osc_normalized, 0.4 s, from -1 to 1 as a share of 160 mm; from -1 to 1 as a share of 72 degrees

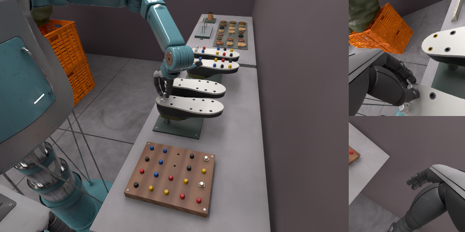R 407 -197 240, 0 0 -100, 100 0 0, 96, tips 15 -12 123, 21 106 124, 4 106 125. L 368 360 122, 0 0 -100, 87 -50 0, 10, tips 18 -34 125, 25 -59 126, 6 -57 125. Base. Camera 627 -218 586, -26 68 -68, 94 34 -1

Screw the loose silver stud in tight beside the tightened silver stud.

[0.000, 0.000, 0.000, 0.000, 0.000, 0.000, -1.00, 0.000, 0.000, 0.000, 0.000, 0.000, 0.000, 0.000, 0.000, 0.000, 0.000, 0.000, 0.000, 0.000, 0.000, 0.000, 0.64, 0.001, 0.032, 0.000, -0.001, -0.033, 0.001, -0.001, -0.034, 0.001, 0.000, 0.000, 0.000]
